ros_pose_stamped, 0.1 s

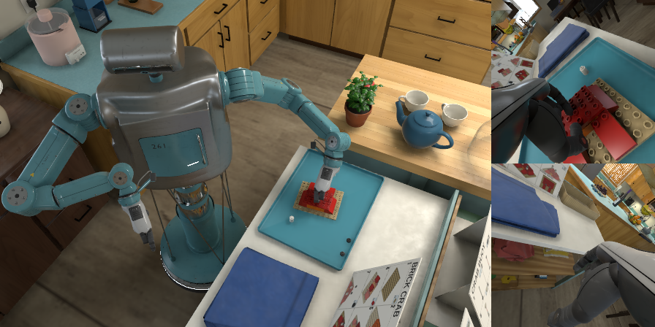R 351 -124 983, 0 0 -100, 99 16 0, 54, tips 15 0 124, 16 95 125, 6 43 74. L 249 476 853, 2 -1 -100, -83 56 -3, 8, tips 18 -31 105, 18 -64 106, 6 -46 62. Base. Camera 1050 114 2130, -62 8 -78, 19 98 -6
right_pose: {position: {x: 0.3509, y: -0.1237, z: 0.9830}, orientation: {x: 0.649, y: 0.761, z: 0.003, w: 0.000}}
right_gripper: {position: 0.0543}
right_thumb: {thumb_x: 0.0153, thumb_y: -0.0003, thumb_z: 0.1241}
right_index: {index_x: 0.0156, index_y: 0.0945, index_z: 0.1250}
right_middle: {middle_x: 0.0062, middle_y: 0.0434, middle_z: 0.0744}
left_pose: {position: {x: 0.2495, y: 0.4765, z: 0.8533}, orientation: {x: -0.469, y: 0.883, z: -0.011, w: 0.007}}
left_gripper: {position: 0.0083}
left_thumb: {thumb_x: 0.0176, thumb_y: -0.0313, thumb_z: 0.1046}
left_index: {index_x: 0.0179, index_y: -0.0636, index_z: 0.1058}
left_middle: {middle_x: 0.0061, middle_y: -0.0455, middle_z: 0.0625}
base: {forward: 0.0000, left: 0.0000, turn_left: 0.000}

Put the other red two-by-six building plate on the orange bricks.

right_pose: {position: {x: 0.3520, y: -0.1221, z: 0.9829}, orientation: {x: 0.649, y: 0.761, z: 0.002, w: 0.000}}
right_gripper: {position: 0.0550}
right_thumb: {thumb_x: 0.0153, thumb_y: -0.0005, thumb_z: 0.1240}
right_index: {index_x: 0.0156, index_y: 0.0950, index_z: 0.1250}
right_middle: {middle_x: 0.0062, middle_y: 0.0434, middle_z: 0.0742}
left_pose: {position: {x: 0.2472, y: 0.4757, z: 0.8375}, orientation: {x: -0.470, y: 0.883, z: -0.009, w: 0.001}}
left_gripper: {position: 0.0000}
left_thumb: {thumb_x: 0.0177, thumb_y: -0.0384, thumb_z: 0.1028}
left_index: {index_x: 0.0191, index_y: -0.0551, index_z: 0.1041}
left_middle: {middle_x: 0.0061, middle_y: -0.0455, middle_z: 0.0624}
